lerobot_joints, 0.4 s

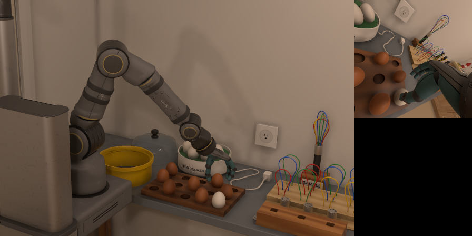R joints 85 14 31 127 14 4 -27, 323 -327 944, 1 0 -100, 71 -70 0, 51, tips 13 7 105, 18 71 106, 3 71 106. Torso joints 576. Base. Camera -1160 -934 1701, 84 43 -33, 47 -88 3
{"j1.pos": 85.1, "j2.pos": 14.3, "j3.pos": 30.6, "j4.pos": 127.1, "j5.pos": 14.0, "j6.pos": 4.3, "j7.pos": -26.7, "grip.pos": 64, "thumb_x.pos": 12.6, "thumb_y.pos": 7.3, "thumb_z.pos": 104.6, "index_x.pos": 17.7, "index_y.pos": 71.2, "index_z.pos": 105.6, "middle_x.pos": 2.9, "middle_y.pos": 71.3, "middle_z.pos": 105.5, "t1.pos": 576.3, "forward.pos": 0.0, "left.pos": 0.0, "turn_left.pos": 0.0}

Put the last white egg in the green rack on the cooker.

{"j1.pos": 93.9, "j2.pos": 18.3, "j3.pos": 35.2, "j4.pos": 128.0, "j5.pos": 13.8, "j6.pos": 0.9, "j7.pos": -30.8, "grip.pos": 64, "thumb_x.pos": 12.7, "thumb_y.pos": 7.0, "thumb_z.pos": 104.6, "index_x.pos": 17.6, "index_y.pos": 70.6, "index_z.pos": 105.6, "middle_x.pos": 3.0, "middle_y.pos": 71.5, "middle_z.pos": 105.6, "t1.pos": 576.3, "forward.pos": 0.0, "left.pos": 0.0, "turn_left.pos": 0.0}
